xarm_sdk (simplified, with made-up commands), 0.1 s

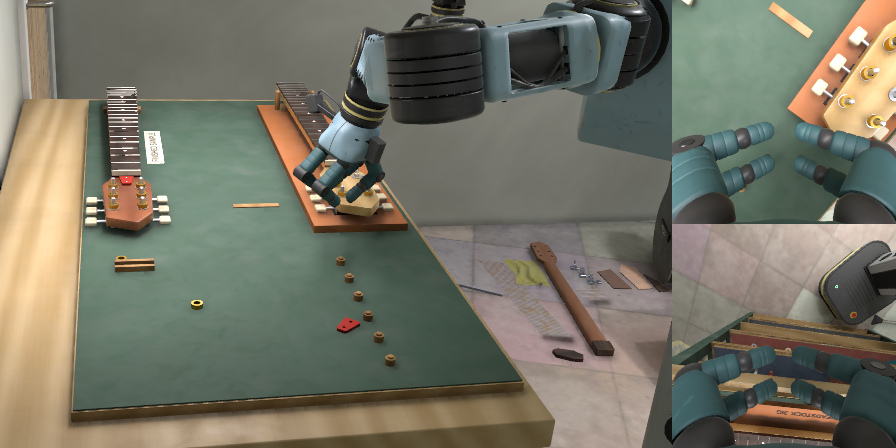R 474 -264 103, 0 0 -100, -78 63 0, 13, tips 19 -15 109, 19 15 109, -19 14 109, -19 -14 109. L 398 256 74, 27 0 -96, -21 -98 -6, 16, tips 19 16 109, 19 -16 109, -19 -17 109, -19 17 109. Base. Camera -195 1331 574, 44 -81 -40, -86 -50 7
right.set_servo_cartesian([473.6, -264.4, 102.6, -179.9, 0.0, -128.7])
right.set_gripper_position(101)
right.move_thumb(18.6, -14.8, 109.4)
right.move_index(18.6, 14.6, 108.9)
right.move_middle(-18.6, 14.1, 108.6)
right.move_ring(-18.6, -14.3, 109.0)
left.set_servo_cartesian([397.9, 255.6, 73.7, -176.7, -15.4, -13.3])
left.set_gripper_position(125)
left.move_thumb(18.8, 16.4, 108.7)
left.move_index(18.6, -16.3, 108.9)
left.move_middle(-18.6, -16.6, 109.2)
left.move_ring(-18.6, 16.8, 108.6)
base.move(0.0, 0.0, 0.0)

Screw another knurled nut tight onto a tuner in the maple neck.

right.set_servo_cartesian([473.6, -264.6, 102.5, -179.9, 0.0, -128.7])
right.set_gripper_position(99)
right.move_thumb(18.6, -15.1, 109.5)
right.move_index(18.6, 14.5, 108.9)
right.move_middle(-18.6, 13.9, 108.8)
right.move_ring(-18.6, -14.1, 108.9)
left.set_servo_cartesian([399.4, 300.6, 71.2, -187.4, -13.8, 17.5])
left.move_index(18.6, -16.3, 108.8)
left.move_middle(-18.6, -16.2, 109.0)
left.move_ring(-18.6, 16.9, 108.5)
base.move(0.1, 0.0, 0.0)
